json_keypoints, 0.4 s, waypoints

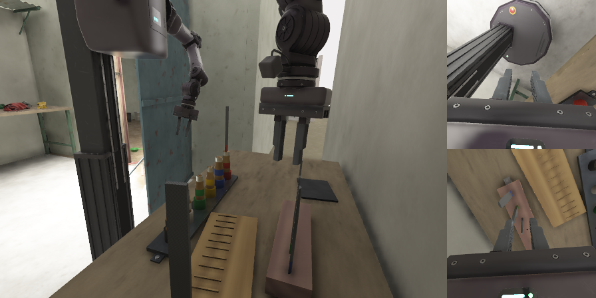R 487 -390 256, -3 -7 -100, -82 57 -2, 26. L 144 218 157, -18 -23 -96, 97 10 -21, 30. Base. Camera 389 -784 379, -5 96 -28, 100 5 2
{"right": {"points": [490.6, -381.1, 375.3, 506.2, -402.7, 256.1, 468.6, -376.8, 255.2]}, "left": {"points": [166.1, 245.9, 271.2, 168.1, 220.8, 151.3, 119.8, 215.7, 161.8]}, "base": [0.0, 0.0, 0.000]}

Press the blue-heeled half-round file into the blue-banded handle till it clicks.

{"right": {"points": [506.1, -425.3, 364.9, 524.7, -444.3, 245.7, 481.0, -431.1, 245.5]}, "left": {"points": [165.9, 245.7, 270.9, 167.8, 220.4, 151.0, 119.5, 215.4, 161.6]}, "base": [0.0, 0.2, 0.000]}
